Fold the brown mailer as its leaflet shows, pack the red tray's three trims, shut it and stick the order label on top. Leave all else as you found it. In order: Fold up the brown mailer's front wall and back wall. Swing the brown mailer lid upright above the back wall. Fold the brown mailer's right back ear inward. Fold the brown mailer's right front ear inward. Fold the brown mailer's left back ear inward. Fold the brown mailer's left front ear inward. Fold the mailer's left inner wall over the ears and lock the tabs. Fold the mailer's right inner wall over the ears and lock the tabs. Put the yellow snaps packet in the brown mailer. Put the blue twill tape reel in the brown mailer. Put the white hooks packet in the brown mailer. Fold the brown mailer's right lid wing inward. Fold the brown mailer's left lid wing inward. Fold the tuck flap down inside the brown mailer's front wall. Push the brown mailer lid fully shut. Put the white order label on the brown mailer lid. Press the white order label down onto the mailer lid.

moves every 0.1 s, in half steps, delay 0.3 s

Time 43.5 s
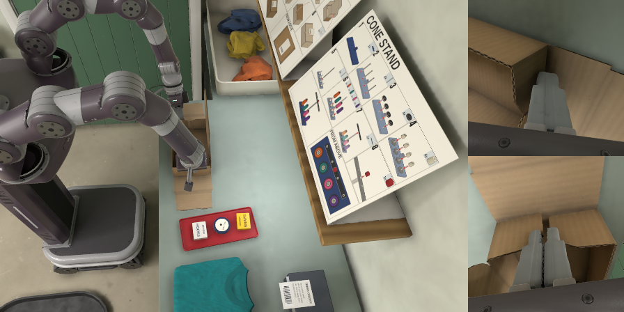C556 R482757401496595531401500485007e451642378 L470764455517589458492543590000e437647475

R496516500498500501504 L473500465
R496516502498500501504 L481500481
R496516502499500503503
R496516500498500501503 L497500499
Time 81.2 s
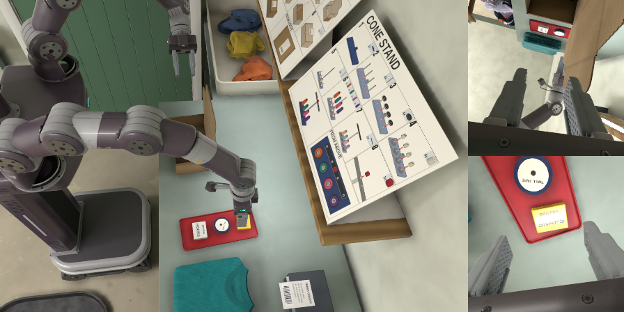C556 R523743356505600500495500600080e463646358 L475707465514550414598504519043e426628489

R511566503
R507558501499498498497
R504548500
R503536501
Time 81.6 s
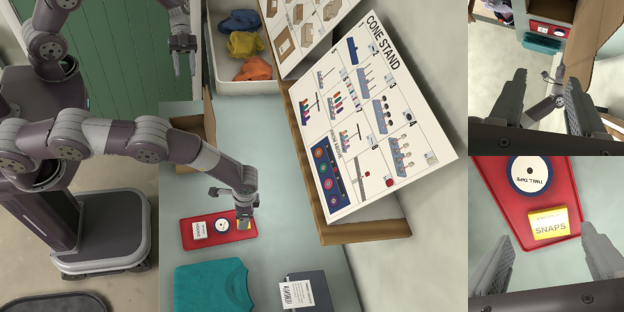C556 R525754356505600500494500600074e466656358 L475707465514550414598505519043e426628489

R500530500
R497516499
R497504499
hold
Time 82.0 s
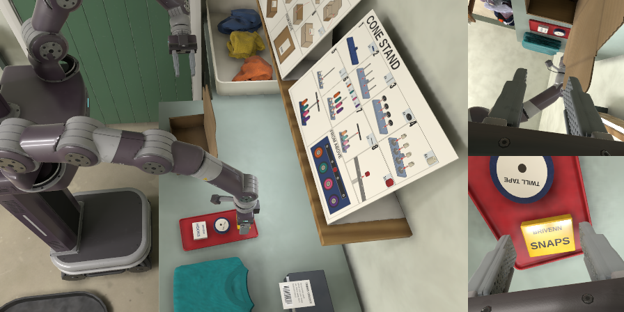C556 R527765357505600500493500600071e467667359 L475707465514550414598504519043e426628489

R498498501500500500497
hold
hold
R497498499500500500497
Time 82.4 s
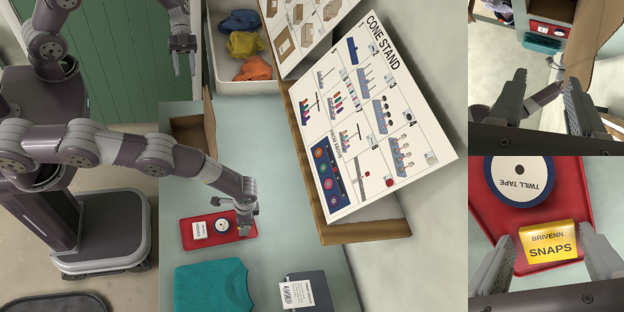C556 R527767357505600500493500600071e467670359 L475707465514550414598504519043e426628489

hold
R497496499500500500497
hold
R497498499500500500497
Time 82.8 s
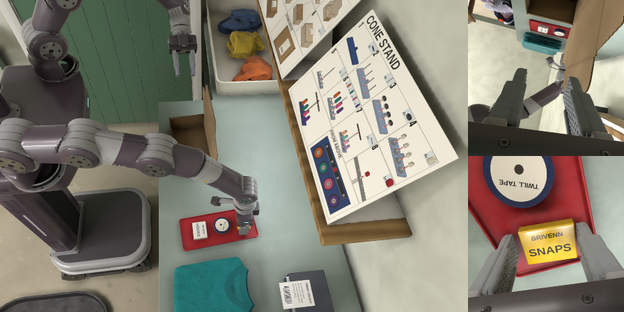C556 R527767357505600500493500600065e467670359 L475707465514550414598504519043e426628489

hold
R497498499502500499497
hold
R497498499500500500497
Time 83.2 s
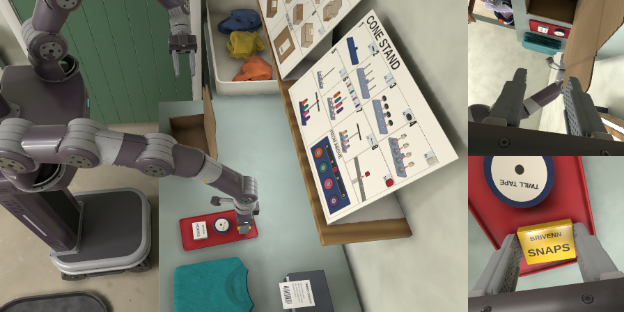C556 R527767357505600500493500600059e467670359 L475707465514550414598504519043e426628489

hold
R498498501500500500497
R498492501
R495456503500500500497
R493424504
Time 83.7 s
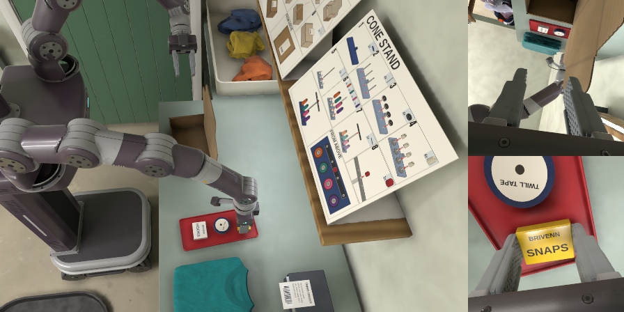C556 R527767357505600501493500600055e467670359 L475707465514550414598504519043e426628489

R493440504
hold
hold
hold
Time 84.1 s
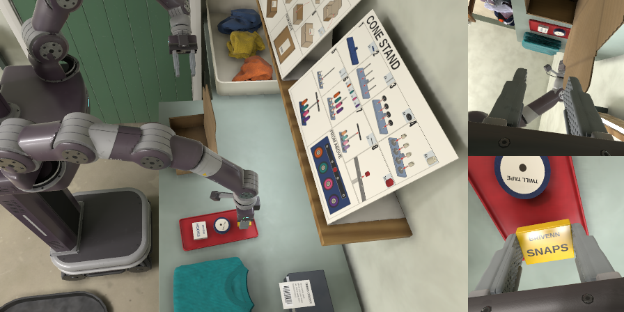C556 R527759357505600501493500600055e466661359 L475707465514550414598505519043e426628489

R472472521499496498500
R442446545501492497500
R425442554501490497500
R416456552501490497500
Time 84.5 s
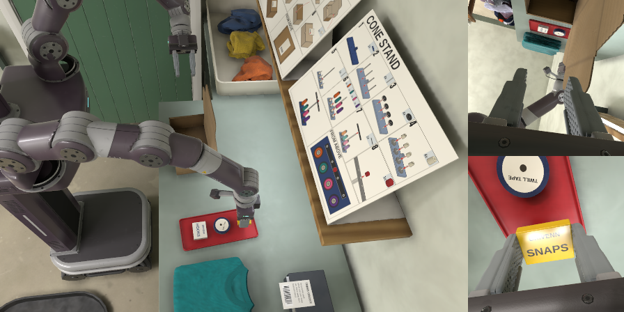C556 R526756357505600501493500600055e466659359 L475707465514550414598505519043e426628489

R410476548501490497500
R408492545499490498500
R416498555500490500500
R427498571502492499500
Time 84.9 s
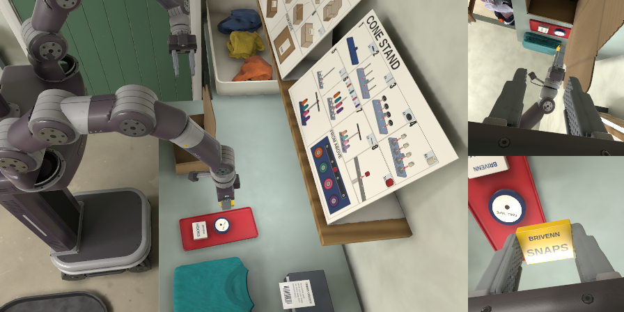C556 R509745369509600501485500599055e459638365 L475707465514550414598504519043e426628489

R447498586
R467498598
R476498602
R479496603
